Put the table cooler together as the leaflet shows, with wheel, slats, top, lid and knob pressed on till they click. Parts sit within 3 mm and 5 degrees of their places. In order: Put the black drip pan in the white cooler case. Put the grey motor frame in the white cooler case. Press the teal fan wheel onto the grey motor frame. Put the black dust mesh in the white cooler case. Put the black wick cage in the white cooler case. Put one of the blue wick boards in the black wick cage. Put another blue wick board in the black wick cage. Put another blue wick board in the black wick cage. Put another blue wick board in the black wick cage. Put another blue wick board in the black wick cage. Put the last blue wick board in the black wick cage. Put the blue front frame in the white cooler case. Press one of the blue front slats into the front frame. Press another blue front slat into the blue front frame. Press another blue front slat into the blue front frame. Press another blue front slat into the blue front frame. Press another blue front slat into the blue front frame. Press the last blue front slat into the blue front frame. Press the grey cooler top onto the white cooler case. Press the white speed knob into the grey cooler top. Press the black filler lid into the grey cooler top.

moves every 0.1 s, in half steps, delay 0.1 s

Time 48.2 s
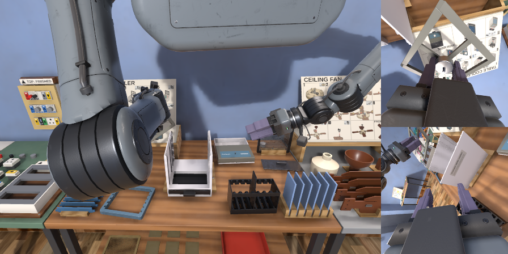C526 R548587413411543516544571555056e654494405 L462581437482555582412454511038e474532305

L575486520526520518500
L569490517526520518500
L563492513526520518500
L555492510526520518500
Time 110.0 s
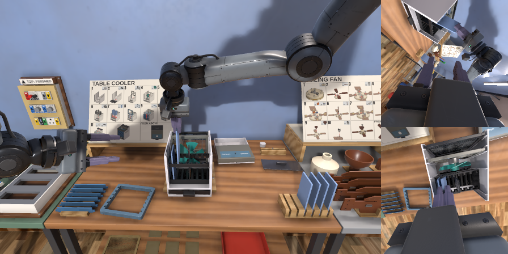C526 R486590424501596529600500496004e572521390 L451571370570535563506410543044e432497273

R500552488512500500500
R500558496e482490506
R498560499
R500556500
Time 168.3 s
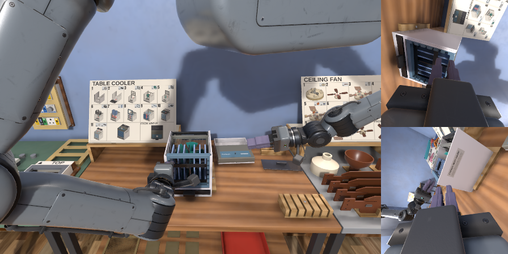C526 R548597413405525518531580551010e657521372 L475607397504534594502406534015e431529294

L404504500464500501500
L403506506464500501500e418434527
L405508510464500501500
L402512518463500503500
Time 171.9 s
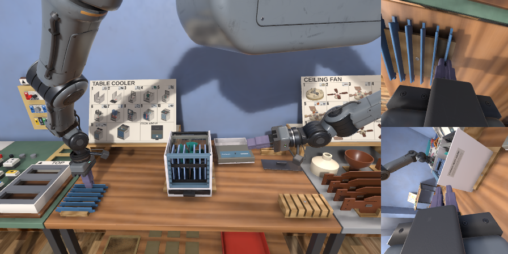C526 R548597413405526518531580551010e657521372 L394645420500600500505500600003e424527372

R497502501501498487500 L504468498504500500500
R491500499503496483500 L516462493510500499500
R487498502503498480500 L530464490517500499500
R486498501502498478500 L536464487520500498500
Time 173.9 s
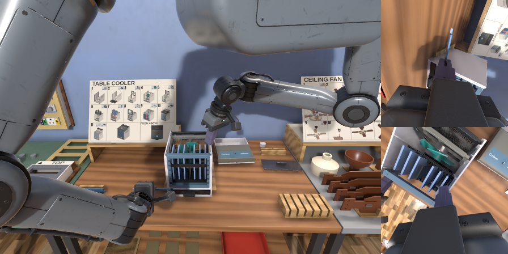C526 R514601422481596519574501567000e607553387 L468631395504541591502409541003e444538296

R502520501 L593512494536500499500
R503514499 L594514499537500497500
L586512513536500499500
R503514499 L572510532535500500500
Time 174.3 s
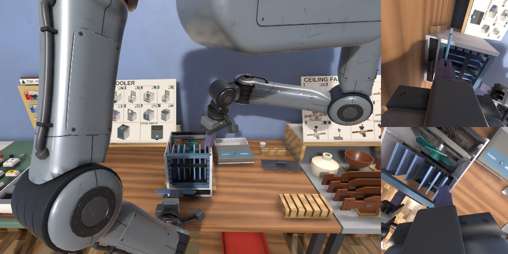C526 R514602422482597519574500568000e607552389 L488633395504514599501401514003e469548304

L550506537529500499500
L526500530515500498500
L508500514506500499500
hold
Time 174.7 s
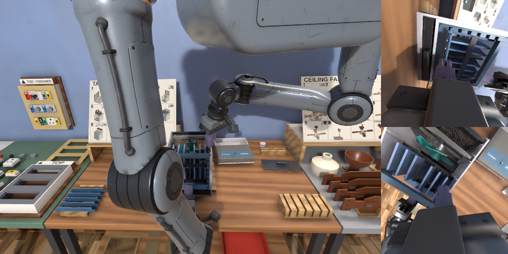C526 R514602422482597519574500567000e607552389 L495634402504500600500400500003e482552317

hold
hold
L501500503500506500500
L502502508500512500500
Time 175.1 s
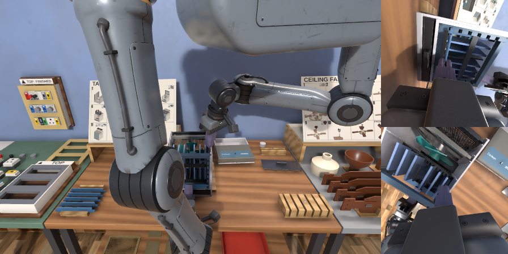C526 R514602422482597519574500567000e607552389 L495634402504500600500400500003e482552318

L500502512
L501502510
L499500509
L496500507
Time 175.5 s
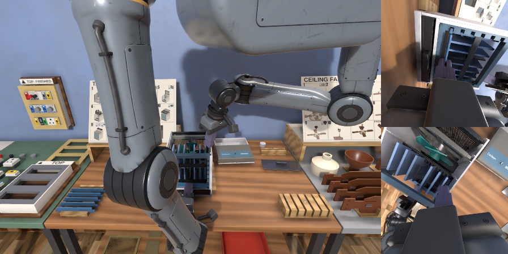C526 R514602422482597519574500567000e607552389 L495634405509500600500400500003e480553319

L496500507500498500500
L501500510500494500500
L504500517500492500500
L505500519
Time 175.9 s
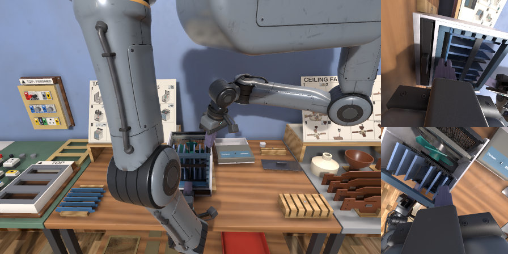C526 R514602422483597519574500567000e607552389 L495634407506500600500400500003e482553321

L504500521498498499500e507502519
L501500524
L502500508
L502500492
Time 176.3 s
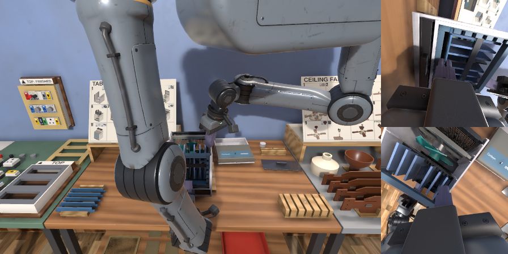C526 R514602422483597520574500567000e607552389 L495634407504500600500400500003e483553322

L502500489
hold
hold
L500500493500502500510
L500500493500500500508
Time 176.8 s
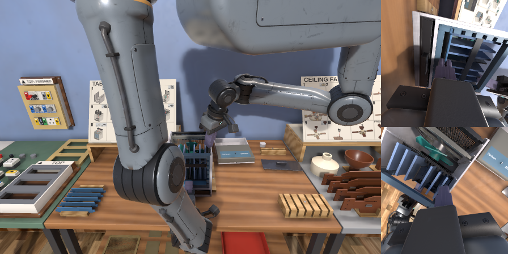C526 R514602422482597519574500568000e607552389 L495634407504500600500400500003e482553321

hold
hold
hold
hold
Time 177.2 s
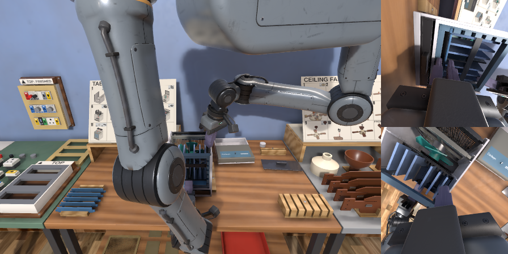C526 R514602422483597519574500568000e607552389 L495634406504500600500400500011e482553321

L499500490500502500504
L499502471497502501500
L483500455487500502500
L462494444476498501500
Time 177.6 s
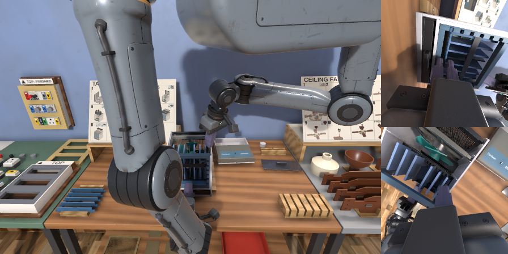C526 R514602422482597519574500568000e607552389 L494634401505504600500400504015e479552314

L440488445467500501500
L426484460464500501500
L418482480464500501500
L414482492464500501500
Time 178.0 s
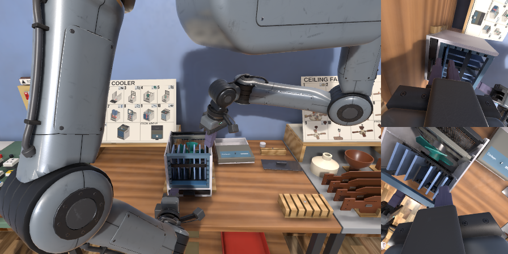C526 R514602422482597519574500567000e607552389 L478631392504531595501405531015e453542297

L409482498464502501500e390444484
L409482503464502501500e393444498
L408484509464500501500e404444507
L409488510464500501500e416446514
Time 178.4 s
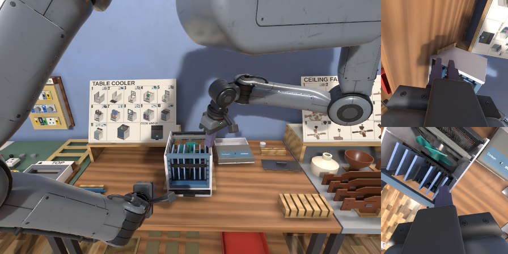C526 R514602422483597519574500567000e607552389 L458627393504556583502417556015e431530295

L409490515464500501500e423448523
L409492519463500503500e431452533
L408496524463500503500e438460540
L410498529464500501500
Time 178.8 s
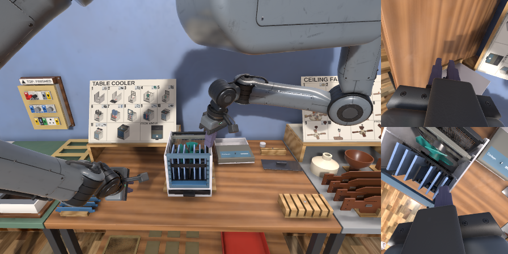C526 R514602422483597519574500567000e607552389 L438626397503576565504435576015e415519301

L410500532464500501500
L412502533464500501500
L413506536462500500500
L414508537462500500500
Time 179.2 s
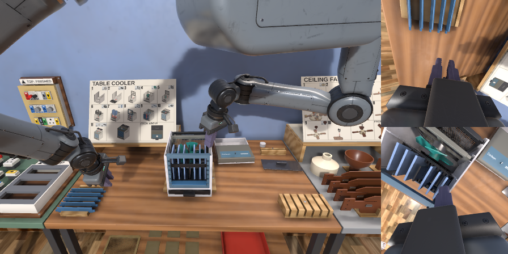C526 R514602422483597519574500567000e607553389 L418626404502591542504458591015e409518314

L417510536461502502500
L421512534461502502500
L428516529464500501500
L441522523465500500500
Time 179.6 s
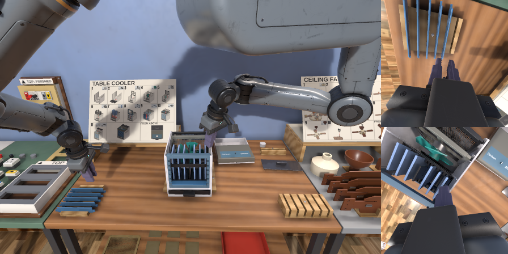C526 R514602422483597519574500567000e607553388 L400628412500599516504484599015e410524336

L461528514471500501500
L480528509481502500500
L491524499490502501500
hold
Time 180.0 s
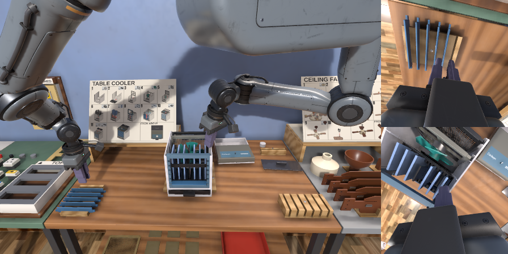C526 R514602422483597519574500567000e607553388 L394634414501600501505499600015e414526353

hold
hold
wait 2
L500502500
hold
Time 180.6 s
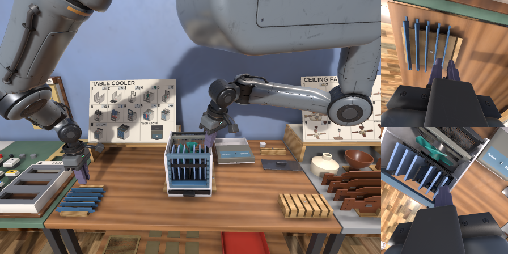C526 R514602422483597519574500567000e607553389 L394634414500600500505500600015e414526353

hold
hold
L501538498498498499500
L499570497
L503562499
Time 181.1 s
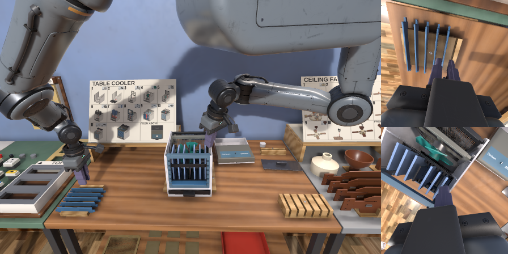C526 R514602422483597519574500567000e607553389 L394640414501600500504500600015e418528359

L501536498
L499516497
L501506498
hold
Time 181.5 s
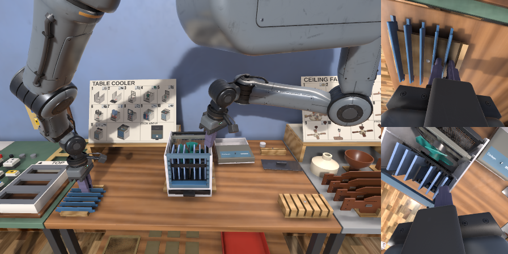C526 R514602422482597519574500567000e607553389 L394647414501600500504500600015e422529363

L500500500499500502485
hold
L500500500500500500500
hold
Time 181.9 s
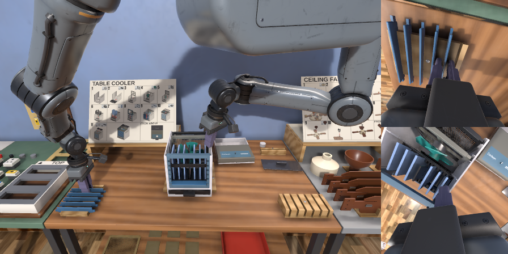C526 R514602422482597519574500567000e607553389 L394647414500600499504501600015e422529363

L499500497
hold
L501498498
L500486500503500499500
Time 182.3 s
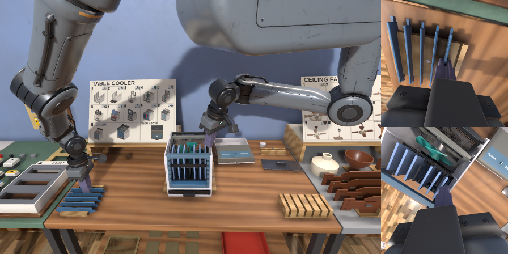C526 R514602422483597519574500567000e607553389 L394646414500600500504500600003e422529363

L501474498506500499500
L512464496514500499500e462490420
L526458492523500500500e457486394
L540458485529500499500
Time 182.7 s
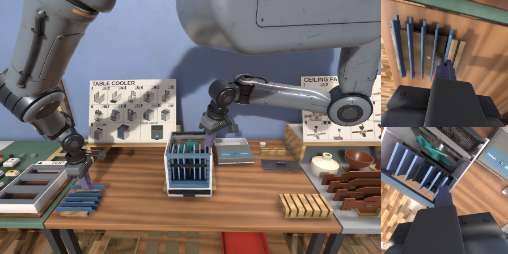C526 R514602422483597519574500568000e607552389 L396640414500600507504493600003e414527347

L562460479533500497500
L583464471537500497500
L594474469539500498500
L599482469540500496500
